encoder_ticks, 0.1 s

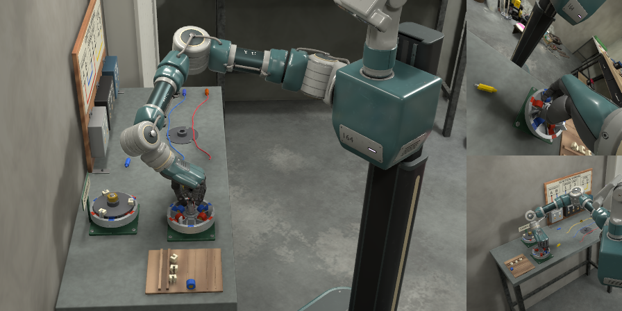R joints 106 49 -120 87 -42 88 66, 467 -204 56, -2 2 -100, -78 62 3, 9, tips 14 31 125, 15 64 126, 7 45 62, -10 43 56, -22 41 51. Torso joints 630. Base. Camera 1256 846 1063, -55 -62 -55, -75 66 1
3256,2606,686,3034,1572,3047,2793,9,14,31,125,15,64,126,7,45,62,-10,43,56,-22,41,51,630,0,0,2048

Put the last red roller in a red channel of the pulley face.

3256,2606,686,3033,1572,3047,2793,12,14,27,125,15,64,126,7,45,62,-10,42,56,-21,41,51,630,0,0,2048
